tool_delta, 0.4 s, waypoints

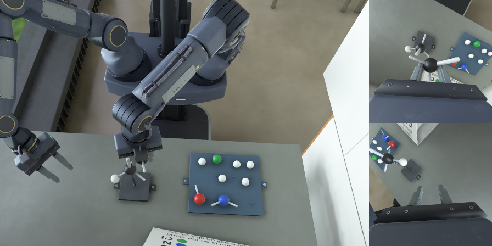R -330 879 372, 50 84 -22, -69 24 -69, 40. L -90 795 380, 1 100 0, 97 -1 26, 36. Base. Camera 1043, 3 85 53, 100 -3 0

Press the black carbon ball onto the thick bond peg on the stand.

R500500500 L512475488500500463464 B500500500
